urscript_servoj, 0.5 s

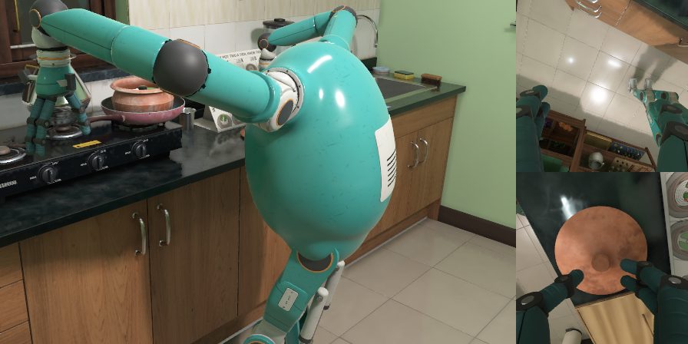R joints 55 110 -66 95 108 -68 35, 345 -579 116, 0 0 -100, 81 -59 0, 45, tips 0 -31 145, 12 30 147, -12 31 147. L joints 27 111 -5 95 -68 99 -79, 353 509 299, 1 0 -100, 0 -100 0, 126, tips 0 75 145, 12 -74 147, -12 -74 147. Torso joints 475. Base. Camera -427 1383 661, 35 -87 -36, -92 -38 3
servoj([0.9581, 1.9137, -1.1476, 1.6569, 1.8906, -1.1951, 0.6141]) # right
rq_move(164) # right
set_thumb([0.000, -0.031, 0.145]) # right
set_index([0.012, 0.030, 0.147]) # right
set_middle([-0.012, 0.031, 0.147]) # right
servoj([0.4799, 1.9416, -0.0845, 1.6656, -1.1825, 1.7333, -1.3715]) # left
rq_move(0) # left
set_thumb([0.000, 0.075, 0.145]) # left
set_index([0.012, -0.074, 0.147]) # left
set_middle([-0.012, -0.074, 0.147]) # left
set_torso([0.475])
set_base([0.000, 0.000, 0.0000])

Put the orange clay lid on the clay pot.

servoj([0.8934, 1.8892, -1.1954, 1.6303, 1.8925, -1.0906, 0.5175]) # right
rq_move(162) # right
set_thumb([0.000, -0.032, 0.145]) # right
set_index([0.012, 0.031, 0.147]) # right
servoj([0.4803, 1.9390, -0.0832, 1.6667, -1.1853, 1.7358, -1.3698]) # left
set_base([0.000, 0.000, -0.0001])
